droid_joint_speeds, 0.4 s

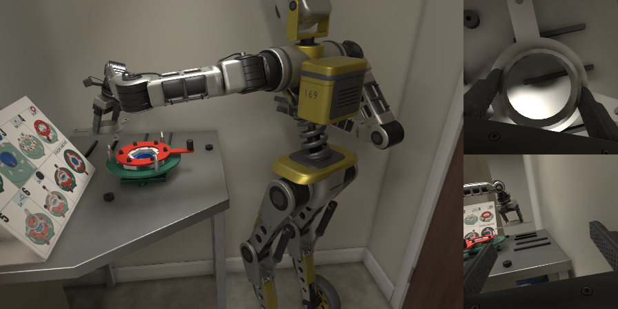R joints -46 -3 13 135 -67 64 -101, 256 -110 138, 60 76 25, 78 -63 5, 110. L joints 70 74 -69 88 -113 76 49, 500 507 118, 32 23 -92, 57 -82 0, 87. Torso joints 438. Base. Camera -626 771 514, 72 -53 -44, -59 -80 -1

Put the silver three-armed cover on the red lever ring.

[0.00, 0.00, 0.00, 0.00, 0.00, 0.00, 0.00, 0.00, -0.09, 0.70, 0.07, 0.97, 0.16, 0.05, 0.35, 0.30, 0.000, 0.000, 0.000, 0.000]
